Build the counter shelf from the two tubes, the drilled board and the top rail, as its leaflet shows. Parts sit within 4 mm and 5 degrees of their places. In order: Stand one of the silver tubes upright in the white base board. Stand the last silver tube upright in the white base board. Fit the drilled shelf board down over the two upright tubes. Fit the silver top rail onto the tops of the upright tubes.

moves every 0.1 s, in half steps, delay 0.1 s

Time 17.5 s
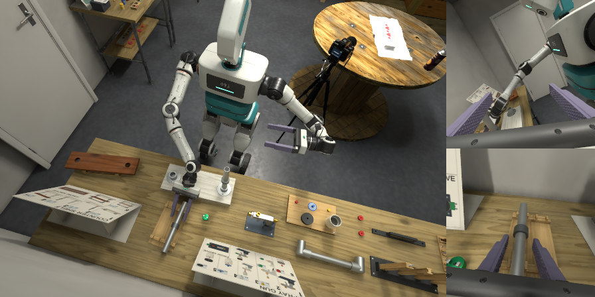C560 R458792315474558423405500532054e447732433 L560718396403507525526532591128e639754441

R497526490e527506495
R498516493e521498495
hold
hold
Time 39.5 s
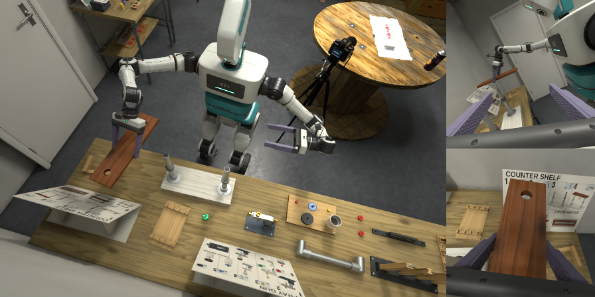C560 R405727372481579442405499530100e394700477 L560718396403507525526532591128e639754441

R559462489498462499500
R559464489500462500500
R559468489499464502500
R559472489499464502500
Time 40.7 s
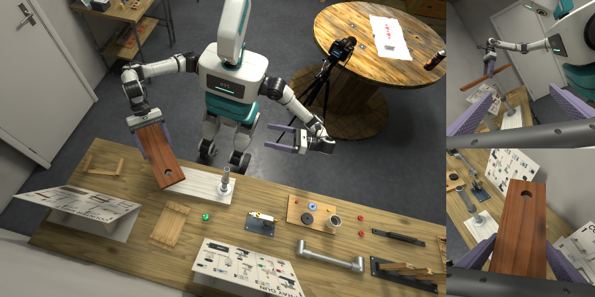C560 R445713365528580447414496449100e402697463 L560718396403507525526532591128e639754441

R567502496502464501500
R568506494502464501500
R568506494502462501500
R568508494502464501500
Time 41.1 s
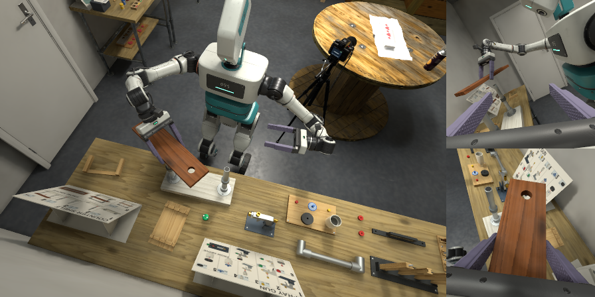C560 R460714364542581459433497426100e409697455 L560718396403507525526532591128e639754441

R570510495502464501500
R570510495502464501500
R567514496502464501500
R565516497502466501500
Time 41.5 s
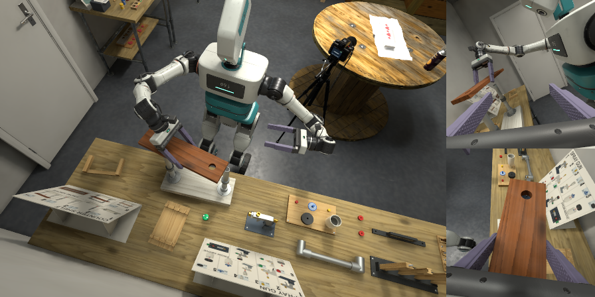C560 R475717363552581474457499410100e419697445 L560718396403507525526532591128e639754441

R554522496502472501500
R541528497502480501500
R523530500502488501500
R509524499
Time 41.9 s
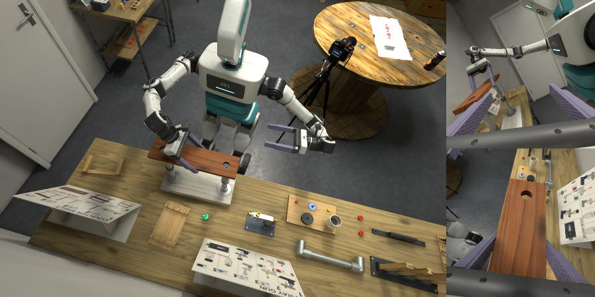C560 R487724362556582487477500403100e432698437 L560718396403507525526532591128e639754441

R502514501
R499504502500500500500
hold
hold
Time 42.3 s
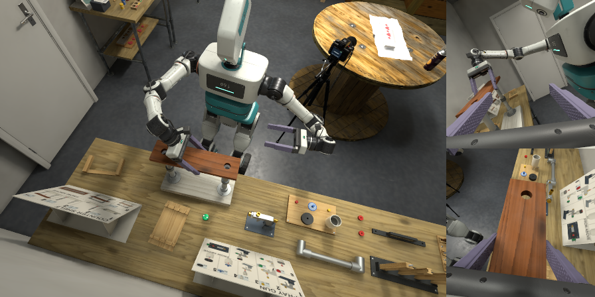C560 R487726362556582487478500403100e431700437 L560718396403507525526532591128e639754441

R500498500
hold
R500500500
R500502500
R500506500
R500508500
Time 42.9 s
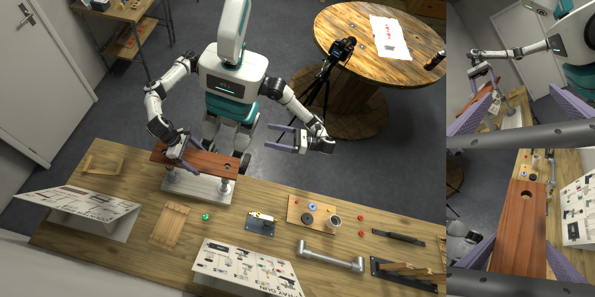C560 R487727362556582487478500403100e431700437 L560718396403507525526532591128e639754441

R500508500499498497500
R500508500
R499508502500500500500
R499510502
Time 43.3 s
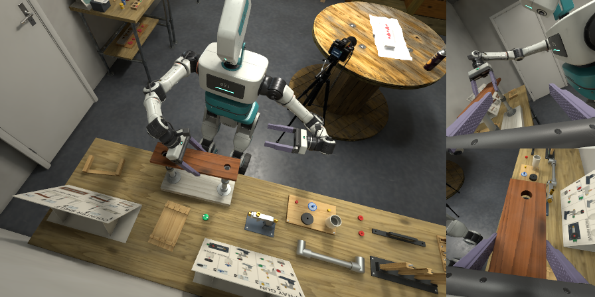C560 R487729362557581487478500402100e430702437 L560718396403507525526532591128e639754441

R500510500
R500510500
R500508500
R500508500
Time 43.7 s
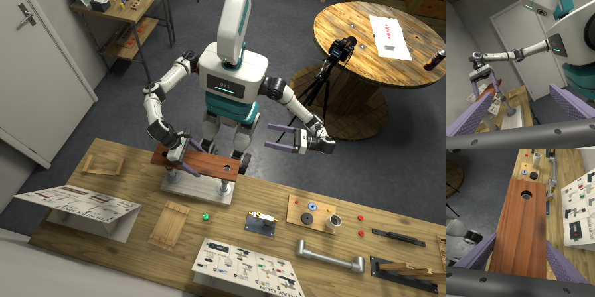C560 R487732362557581488478500402100e430703438 L560718396403507525526532591128e639754441

R500508500
R499506502
R499502502
R500500500
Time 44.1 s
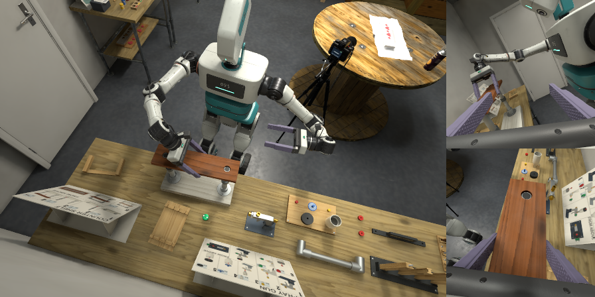C560 R487733362557581487478500402100e429704438 L560718396403507525526532591128e639754441

R500500500
hold
hold
hold
R497506501
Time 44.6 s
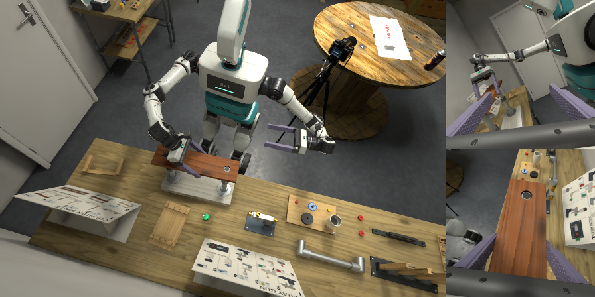C560 R487734362557582488478500402100e429705438 L560718396403507525526532591128e639754441

R497516501
R500528500
R500536500
R500544500
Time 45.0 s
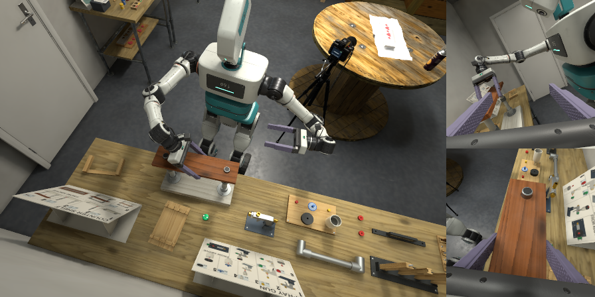C560 R487739362557582487478500402100e428707438 L560718396403507525526532591128e639754441

R499546502
R499546502
R498544499500502500500
R500540500
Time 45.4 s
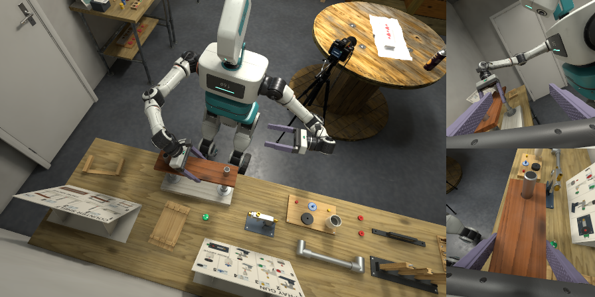C560 R487749362557581487478500402100e426713439 L560718396403507525526532591128e639754441

R499536502
R500526500
R500518500
R500510500
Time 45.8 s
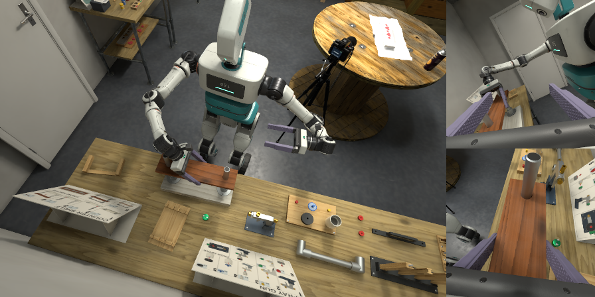C560 R487757362557581487477500403100e425718440 L560718396403507525526532591128e639754441

R500504500
hold
R500500500
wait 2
R500502500500500500528
hold
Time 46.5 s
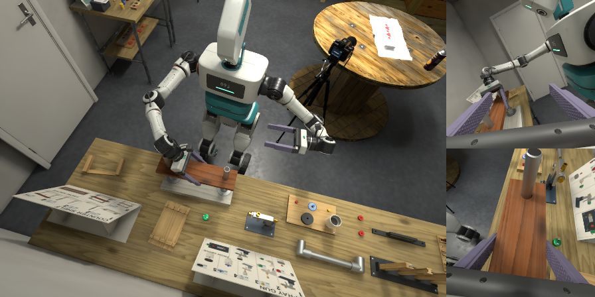C560 R487758362556582487477500403100e425718440 L560718396403507525526532591128e639754441

hold
hold
hold
hold
R500494500
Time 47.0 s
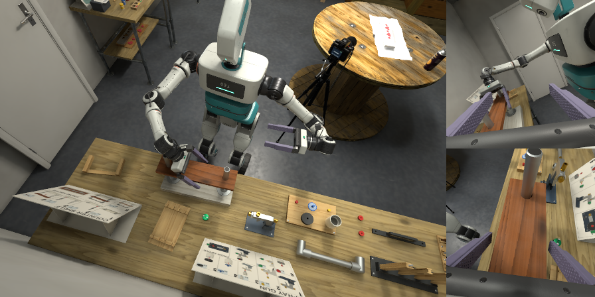C560 R487758362556582487477500403128e425718440 L560718396403507525526532591128e639754441

R499482502
R500464500
R500446500
R502434501
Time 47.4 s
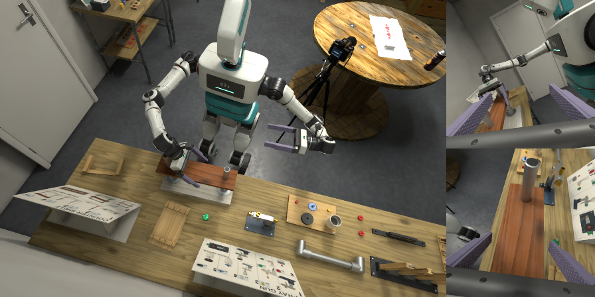C560 R487753362556582487477500403128e425716440 L560718396403507525526532591128e639754441

R502426501
R500424500
R500422500
R499422502
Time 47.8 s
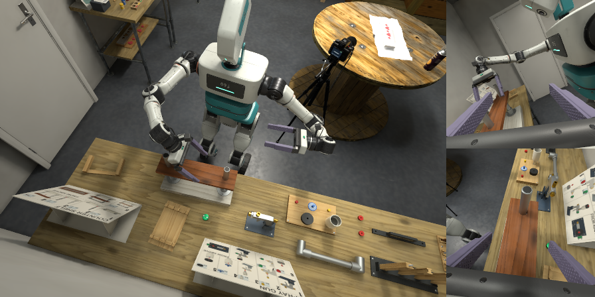C560 R487736362556582487477500403128e427707438 L560718396403507525526532591128e639754441

R498424506498502499500
R495426520497504497500
R491430539498510493500
R487432557497514490500
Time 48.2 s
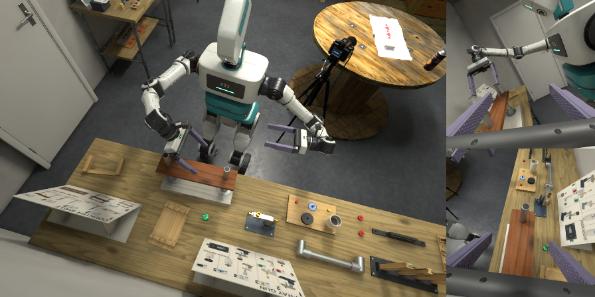C560 R486719365557580485475499403128e428698439 L560718396403507525526532591128e639754441

R484432571494518487500e421496557
R482436581492520487500e417498568
R481436585495520485500
R480436582495520485500
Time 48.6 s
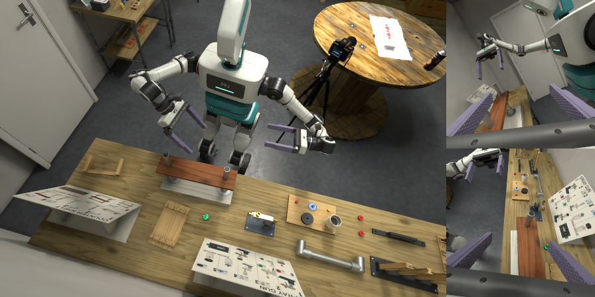C560 R483704381561574471460497408128e412697451 L560717396403507525526532591128e639754441

R482436583495520485500
R482436583495520485500
R480434582495520485500
R481436580494518487500
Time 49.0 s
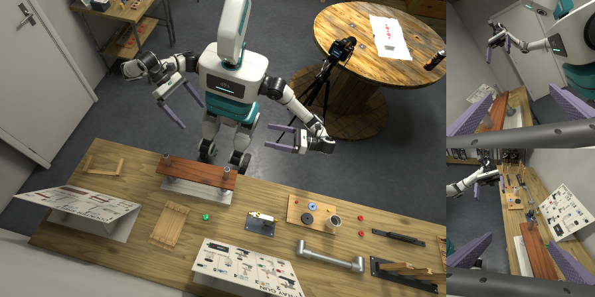C560 R478690400562565457445498416128e399696467 L560718396403507525526532591128e639754441

R483440574496516488500
R485452561497514490500
R490468541498510493500
R494482523499504496500
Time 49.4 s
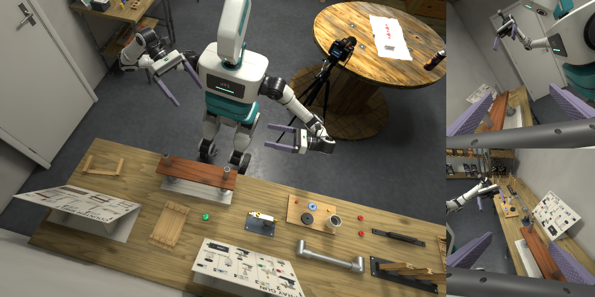C560 R475678415561558446435499424128e394694481 L560717396403507525526532591128e639754441

hold
R500500500500500500500
hold
R500500500
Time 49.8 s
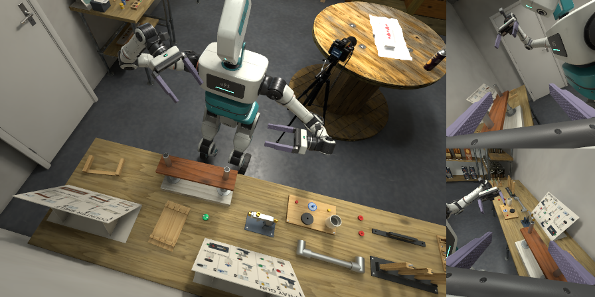C560 R474676416561557446434500425128e393694484 L560718396403507525526532591128e639754441

B503500503
B513500511
B526500522
B538501533
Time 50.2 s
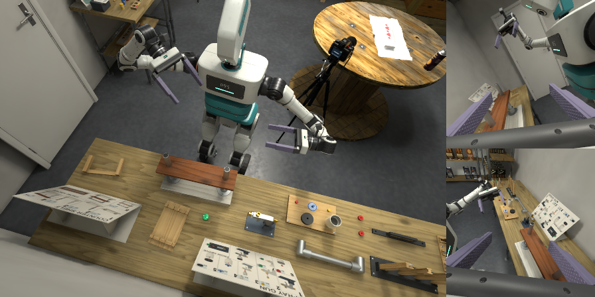C560 R475676410563557447436500423128e391694474 L561717393403507521522532592128e638754440

R500502494 L501502496 B548502542
B556503548
B559503551
B559503551
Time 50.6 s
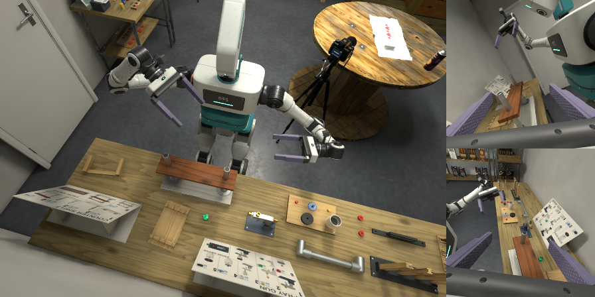C560 R480676384569557456446500416128e389693444 L568717378401507509511532594128e638754436

B557502549
B551502545
B542502537
B531501527
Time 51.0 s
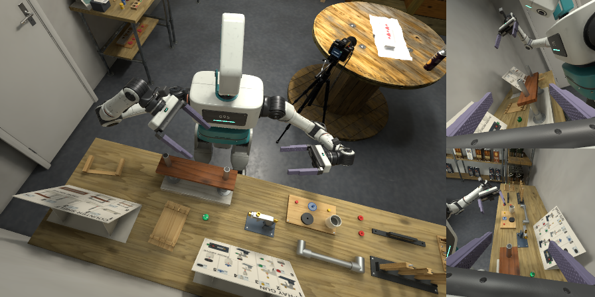C560 R490677352575557468461500408128e392693391 L578718360400507493496531595128e639754428

B518500516
L497498503
L497498503
R499498504
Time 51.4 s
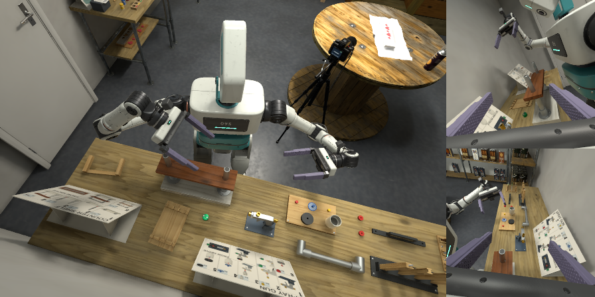C560 R493676347576557470463500407128e393693383 L580718358401507490493531595128e639754427

hold
hold
hold
hold
L501498485502496501460
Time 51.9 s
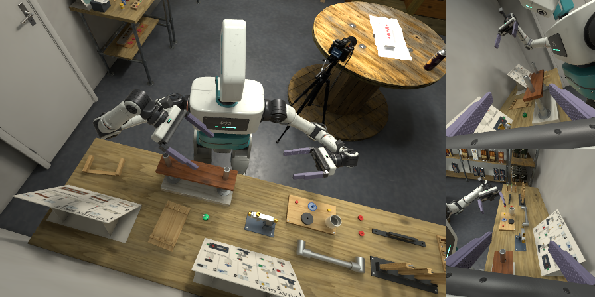C560 R492676348576557470463500407128e393693383 L580717358401507490493532595128e639754427

L501498466506490502460
L501496441511484506460
L503494418514478507500
L505494400516472508460
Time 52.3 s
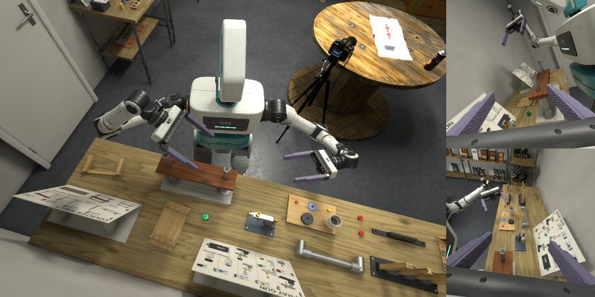C560 R492676348576557470463500407128e393693383 L580717348402505482484525595096e640751424

L509494389518470508477e518468479
L514498386520468509500
L516500387521466507500
L519504390521466507500
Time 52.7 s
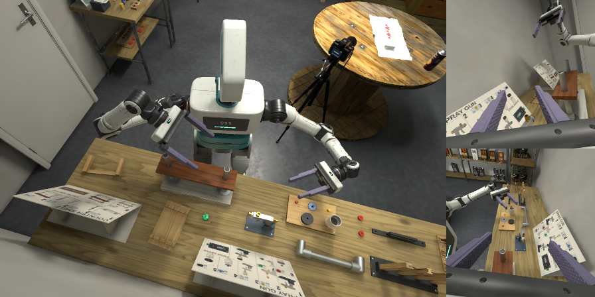C560 R492676348576557470463500407128e393694383 L582716327407503464465512593065e643746419

L522508393521466507500
L525510397521466507500
L529512400521466505500
L534516404521468505500
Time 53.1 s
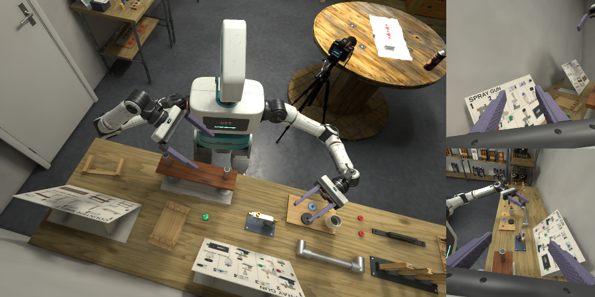C560 R492676348576557470463500407128e393693383 L586718304418506444443495582065e646738412

L537518407521468505500
L537522413521466505500
L539524418522466503500
L541524425522466503500
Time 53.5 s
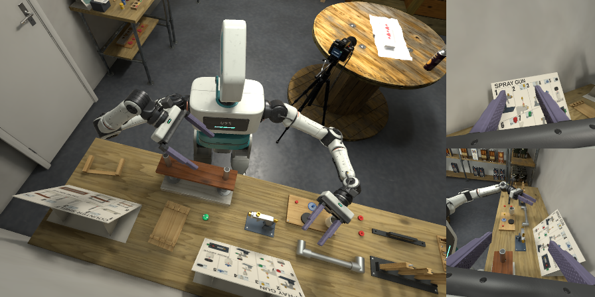C560 R492676348576557470463500407128e393693383 L594723281435516426425479562065e645732402

L541524430522466503500
L543528437522468503500
L547528444522468503500
L547528451523466502500
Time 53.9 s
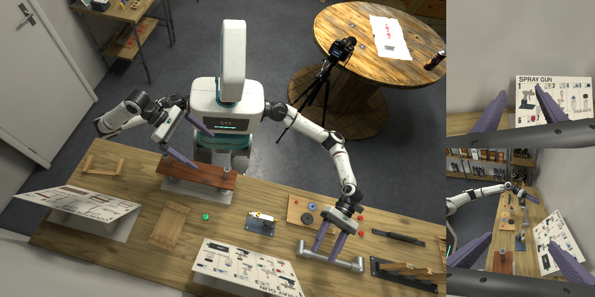C560 R492676348576557470463500407128e393693383 L604728266453528416413468538065e643729394

L547528457521466501500
L549526464519466500500
L548528472519466500500
L548528478519466500500
